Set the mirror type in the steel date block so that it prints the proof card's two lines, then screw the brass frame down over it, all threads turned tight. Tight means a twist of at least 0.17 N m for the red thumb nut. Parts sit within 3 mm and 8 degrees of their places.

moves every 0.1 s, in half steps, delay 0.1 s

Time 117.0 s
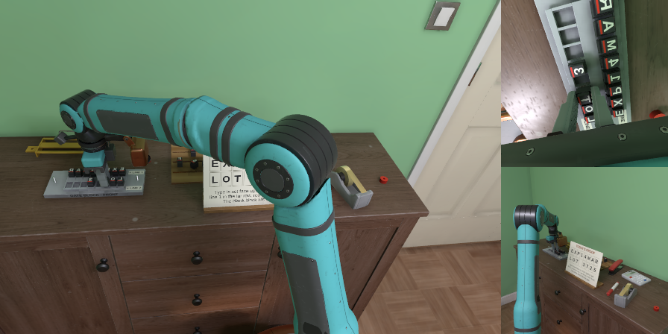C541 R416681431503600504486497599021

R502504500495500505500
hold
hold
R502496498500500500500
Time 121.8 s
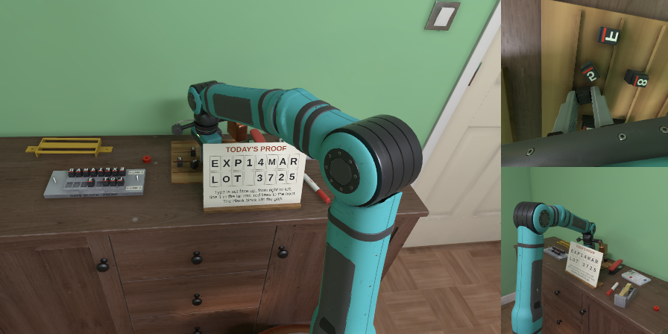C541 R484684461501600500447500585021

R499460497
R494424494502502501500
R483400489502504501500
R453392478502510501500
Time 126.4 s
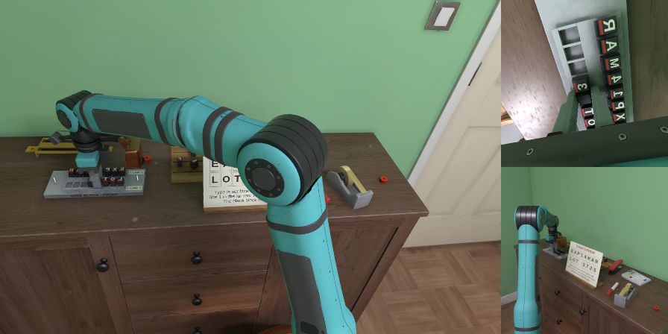C541 R411682431500600501486500599021

hold
hold
hold
R500488498
R502470498
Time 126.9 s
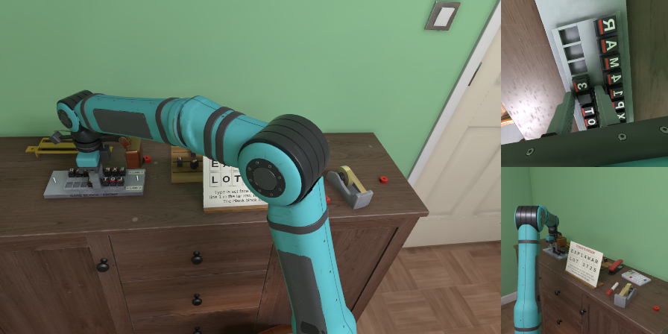C541 R411682431500600500486500599031

R510440501500498500500
R527408508500494498500
R556394518502486498500
R592402531502474498500
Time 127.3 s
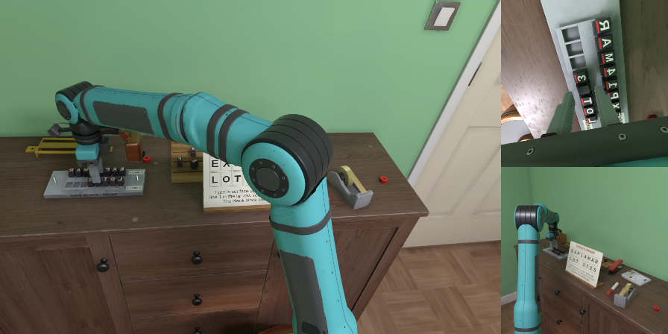C541 R412677431500600500485500599031

R623426542504466499500
R643454549505460497500
R652476552505458495500
R655490553504456495500
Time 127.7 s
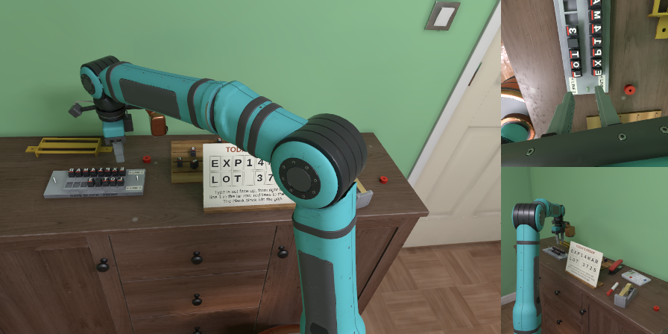C541 R431661438501600502468498595031

R655496554504456495500
R656496555505458494500
R656498554506458494500
R656498554504458493500
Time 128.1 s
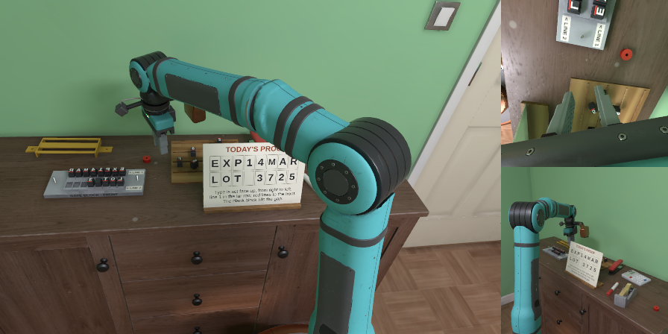C541 R457660447502600504444497583031

R657500555505456494500
R657502555504456493500
R653514553504458493500
R645534551505460493500
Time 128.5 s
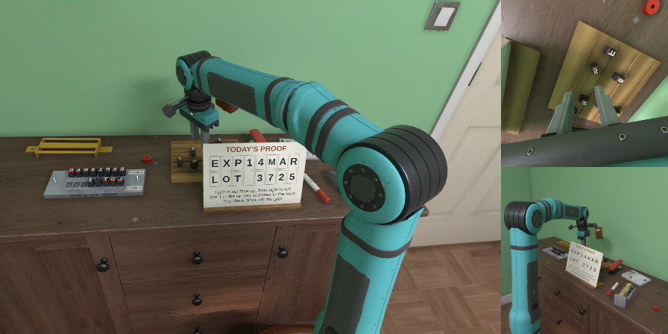C541 R483660457504600507425498566031

R624554543505468494500
R591572530504476495500
R555574518502486496500
R527564508
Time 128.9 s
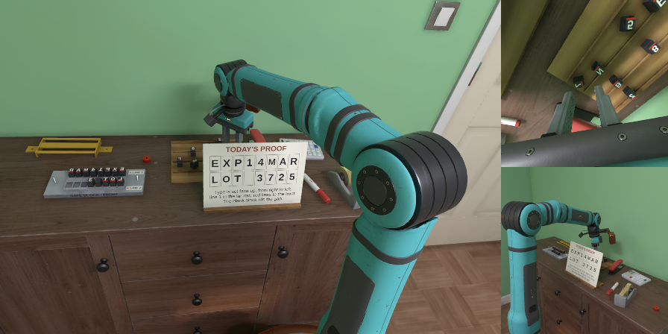C541 R505668465505599510413499549031

R511544503
R504522500
hold
hold
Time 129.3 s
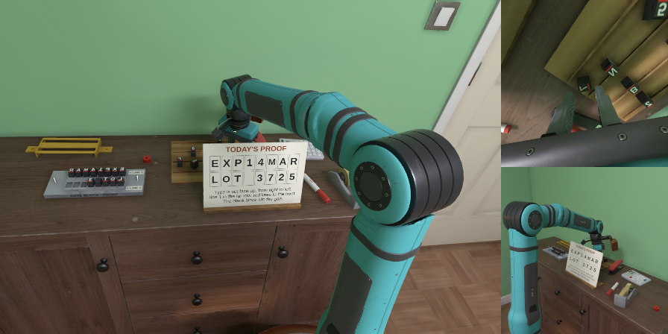C541 R508677466505599511412500547031

hold
R502506499
R502516499
R502526499
R501528497
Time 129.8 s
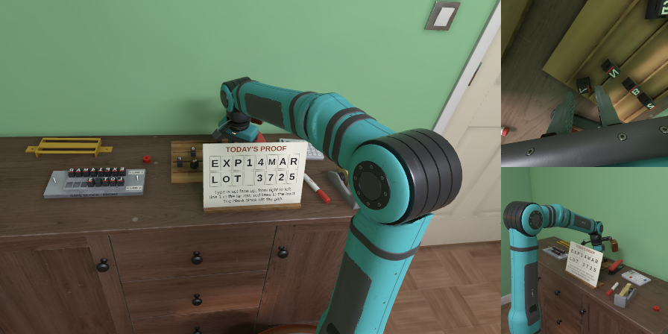C541 R508679466505599511412500547031

R501524497
R501518497
R502510499
hold
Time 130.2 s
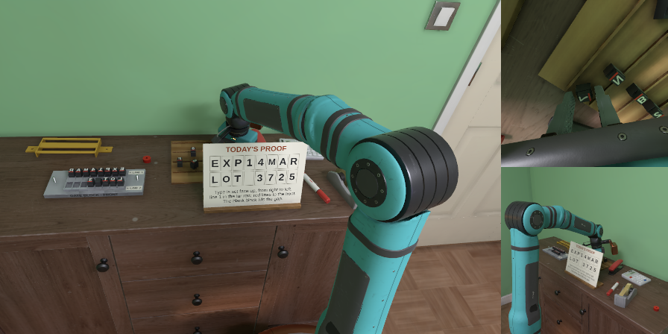C541 R508683466506599511412500547031

R502500499
R501498497500500500469
hold
hold
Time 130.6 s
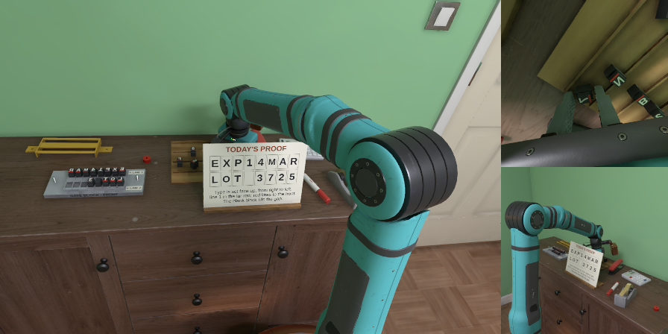C541 R508684466506599511412500547031

hold
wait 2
R502480499
R502456499500498500500
R494420497500494500500
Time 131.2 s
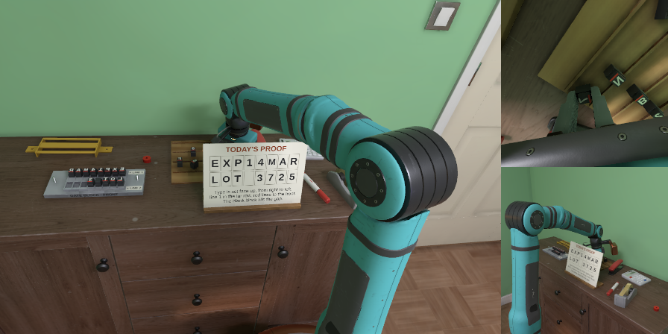C541 R508683466506599511412500547021

R482396491500488500500
R452388480497470499500
R421398470496452497500
R391422460495434498500
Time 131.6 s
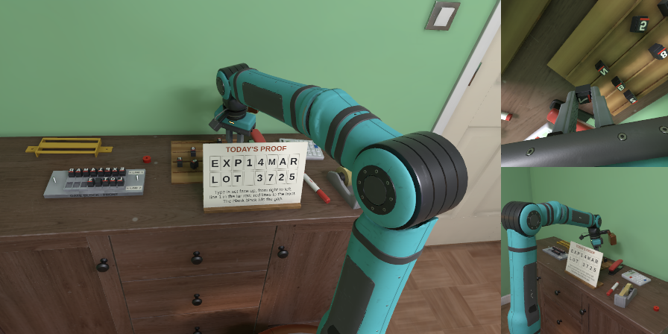C541 R503666464505599511407501537021

R375448456495424498500
R366470454494420499500
R362486452494418499500
R360494449494418500500
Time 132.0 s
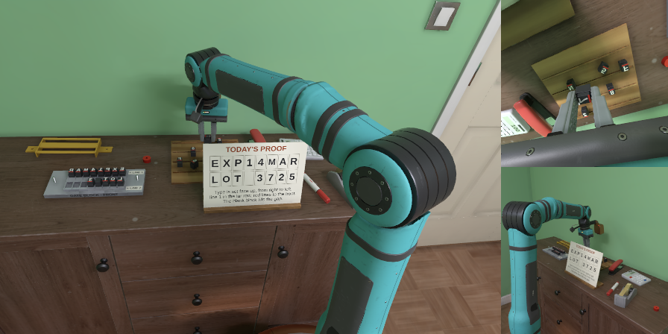C541 R485658458503599510400503500021

R361498450496418499500
R362500450496418501500
R363500450497418501500
R361500450497418501500
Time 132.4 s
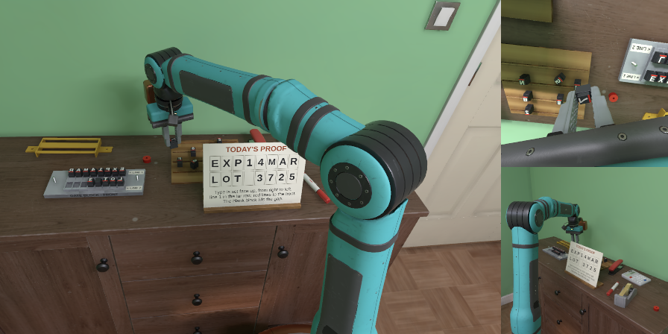C541 R461657450500600508412504453021

R361498450499418502500
R362498449499418501500
R362500449500418503500
R362506450499418503500
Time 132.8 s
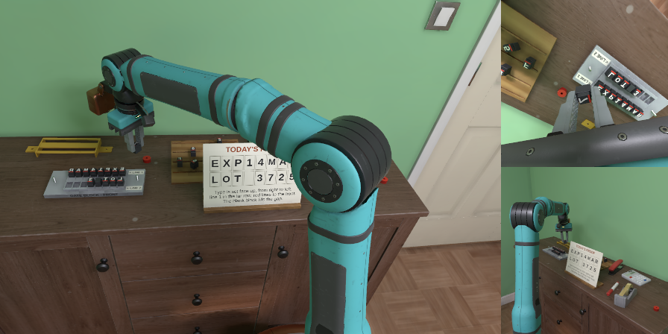C541 R434657441497600506450504413021

R364514451500418504500
R371532454501424504500
R385550460501434504500
R412566469500452502500
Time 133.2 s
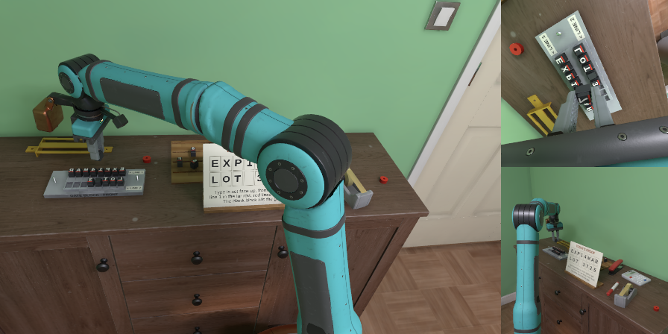C541 R411660433493600504495504400021

R442572480500468502500
R473564488
R491548495
R498528498
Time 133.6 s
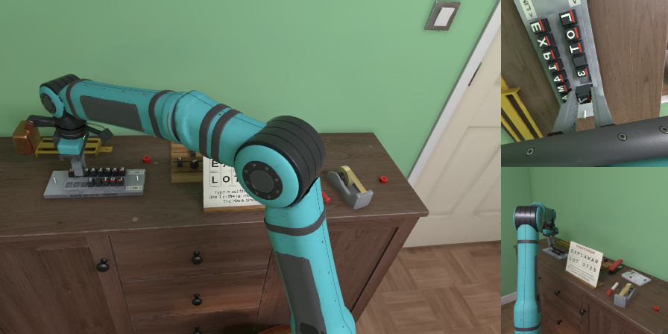C541 R401672429492600503513504401021

hold
hold
R502496498
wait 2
R502502498
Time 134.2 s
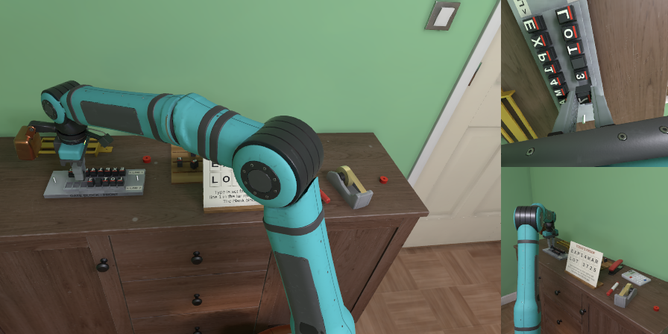C541 R401675429492600503513504401021

R502506498502498500500
R502510498
R502510498
R502512498
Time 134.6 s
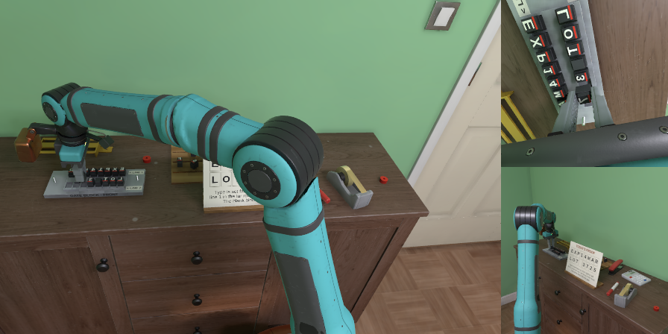C541 R401676429492600503514505401021

R502512498
R502512498
R502510498
R502510498
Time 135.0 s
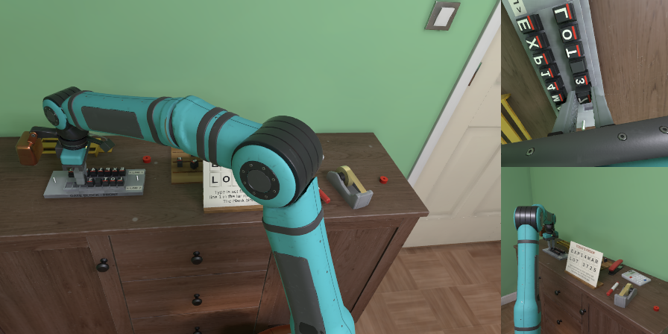C541 R401679429492600504514505401021

R502506498
R501502496
R499498496
R499498496
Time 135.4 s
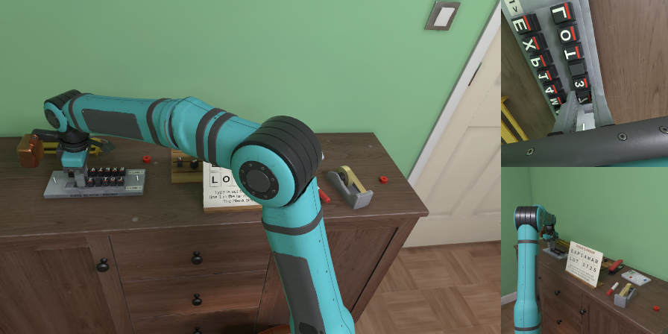C541 R401680429492600503514505401021

R499500496498500502500
R501502496495500503500
R502504498493500505500
R502508498491500507500
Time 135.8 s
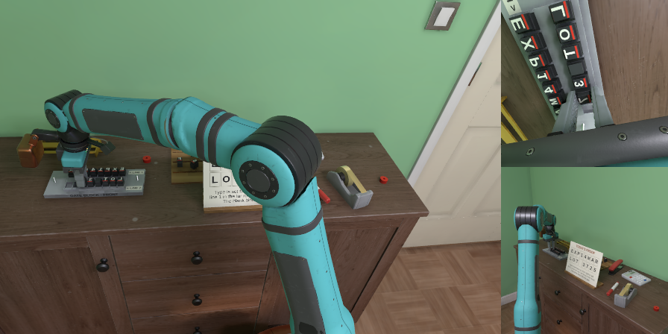C541 R401681429491600502514504401021

R502506500
R502504498495500503500
R502498498
hold
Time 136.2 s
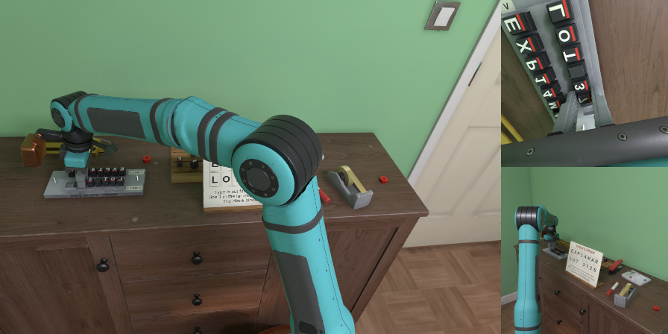C541 R401682429488599499514500401021

hold
R502496498500500500510
hold
hold
hold
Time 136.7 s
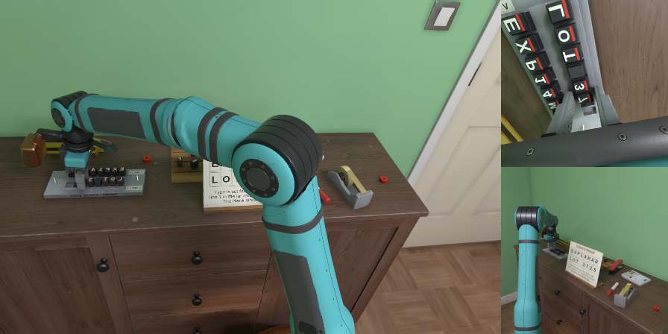C541 R401682429488599498514500401031

R502488498
R502470498
R508440503
R521408511
R546396529
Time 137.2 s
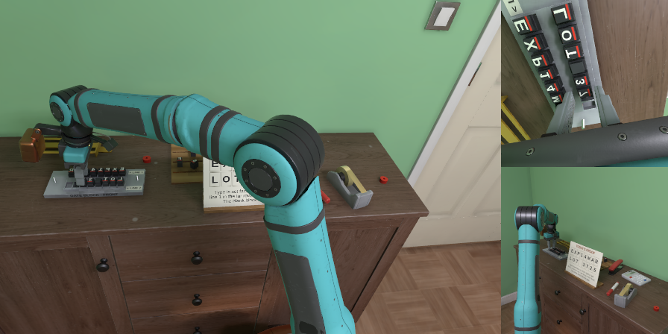C541 R402676430488599498514500401031

R578404549500500498500
R603428569501500496500
R620454578501500494500
R628476583501498494500
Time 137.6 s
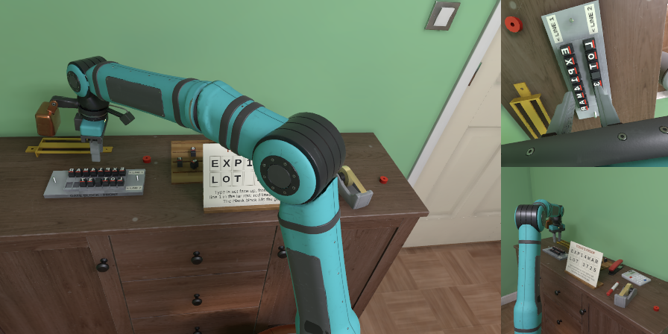C541 R415662439489599498514500401031

R631488585501498494500
R633494586501498494500
R633498587503500494500
R632498587503500494500
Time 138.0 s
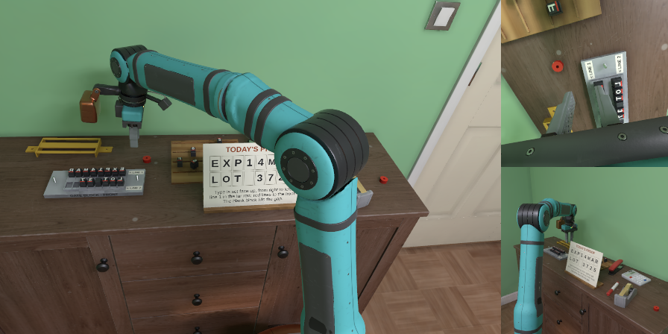C541 R434660452492600498515500401031

R633498585503500494500
R632498587501500494500
R632498587501500494500
R632500587501500492500
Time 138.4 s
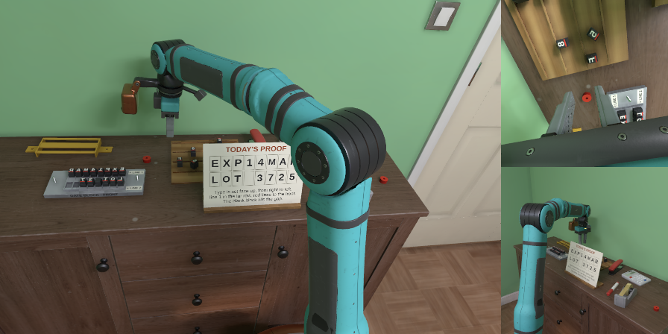C541 R459660468495600499515500401031

R630506587
R627520582503500494500
R618540577503500494500
R598558563
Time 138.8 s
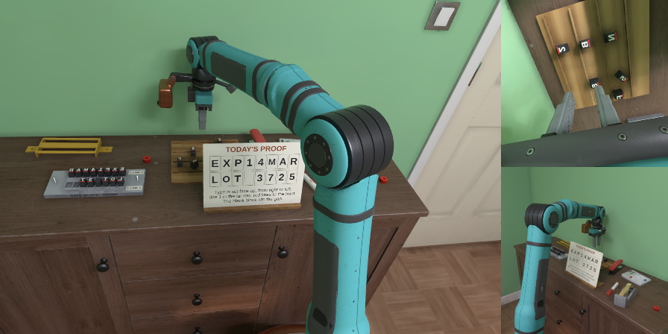C541 R481662483498600500515500401031

R568574545501498496500
R541572526
R519558511
R508536503
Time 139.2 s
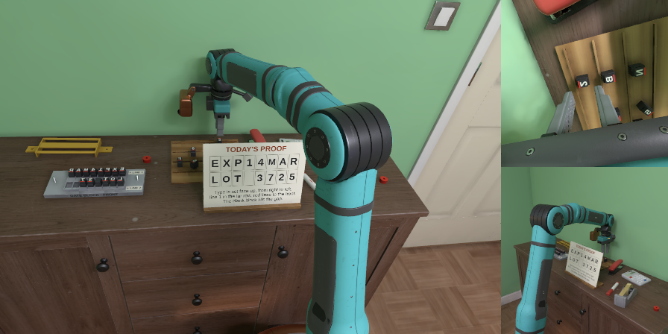C541 R492674491499600500516500401031

R502518498
hold
hold
hold
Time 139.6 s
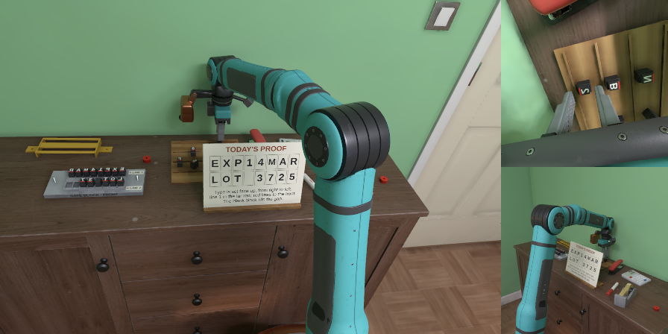C541 R493677491500600500516500401031

R502506498
R502514498
R502524498
R502526500
R500522500
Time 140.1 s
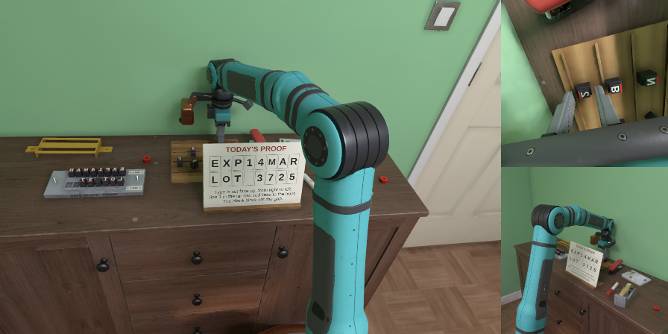C541 R493680491500600500516500401031

R500518498
R500510498
R503504496
R502500498
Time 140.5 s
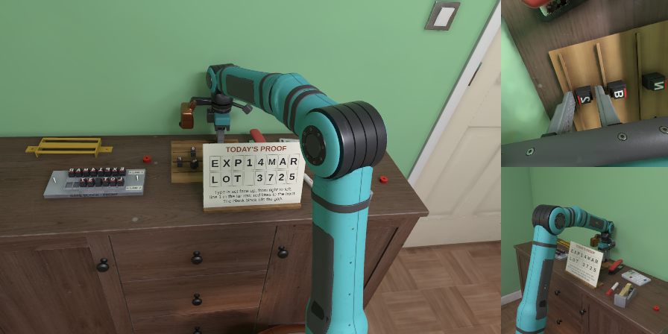C541 R492684491500600500516500401031

R502498498500502500469
hold
hold
hold
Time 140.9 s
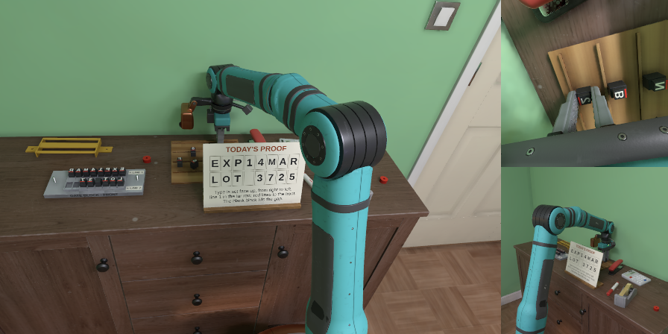C541 R492684491500600500515500401021

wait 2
R502478498
R501454496
R496418489500506500500
R483394479500518500500
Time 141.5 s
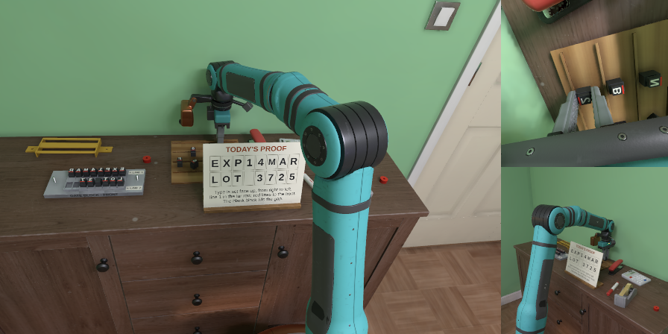C541 R492680491500600500515500401021

R464392458502540498500
R445410439502562498500
R432438428502576500500
R427460427502582500500
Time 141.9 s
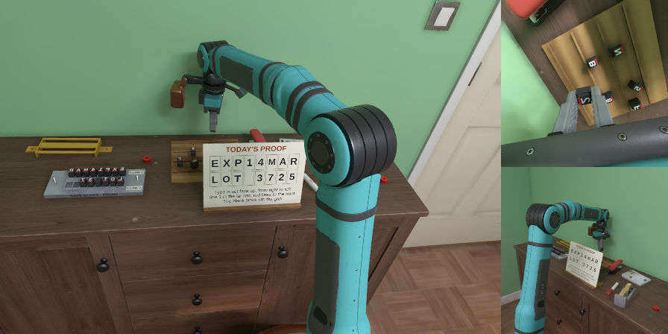C541 R486663484501600501489501401021

R427478427500584502500
R425488429502584501500
R423494429503586501500
R421496431503584501500
